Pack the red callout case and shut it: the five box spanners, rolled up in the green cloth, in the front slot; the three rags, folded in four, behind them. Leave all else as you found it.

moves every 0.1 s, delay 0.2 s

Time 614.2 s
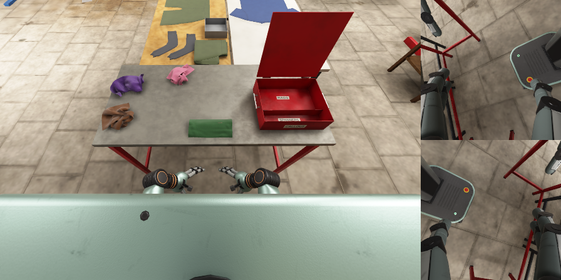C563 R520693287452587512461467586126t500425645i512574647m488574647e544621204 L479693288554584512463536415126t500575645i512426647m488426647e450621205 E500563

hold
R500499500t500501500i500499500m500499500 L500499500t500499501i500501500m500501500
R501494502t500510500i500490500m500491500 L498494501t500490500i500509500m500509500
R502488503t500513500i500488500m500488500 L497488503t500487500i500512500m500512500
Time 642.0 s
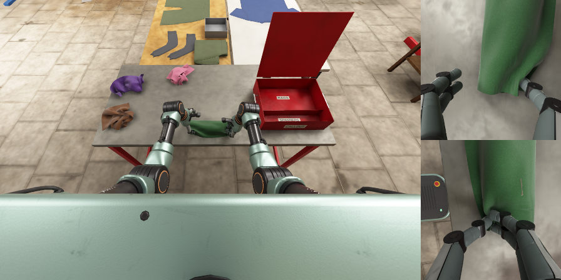C564 R524690357476596512503489599000t500493646i512504647m488506647e544620272 L473687370524591532504532405090t500553645i512446647m488446647e452621272 E500563

L500501495503500497500t500496500i500504500m500505500
L500501495503500498500i500505500m500505500
L500501495503500498500t500495500i500505500m500505500
L500501495t500497500m500505500
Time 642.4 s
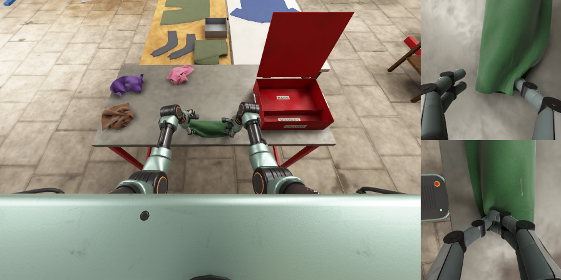C564 R524690357476596512503489599000t500493646i512504647m488506647e544620272 L473687369528589536506536407077t500546645i512452647m488453647e451622268 E500563

L501501495502500499500t500495500i500505500m500505500
L501501496t500496500i500505500m500505500
L501501497499500500500t500496500i500505500m500505500
L501502498496500501500t500495500i500505500m500505500
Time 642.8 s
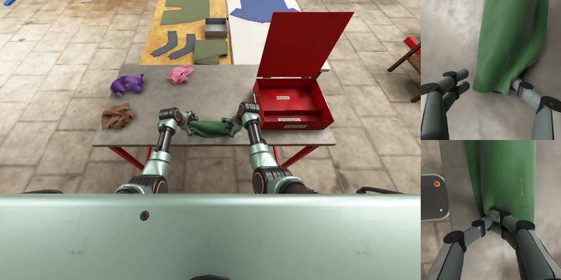C564 R524690357476596512503489599000t500493646i512504647m488506647e544620272 L473687367530587539507538408065t500540645i512458647m488458647e450624266 E500563

L501503498495501502500t500496501i500505500m500505500
L501503498494501503500t500496501i500505500m500505500
L501503498493501503500t500496500i500505500m500505500
L501503498493501504500t500495500i500505500m500505500
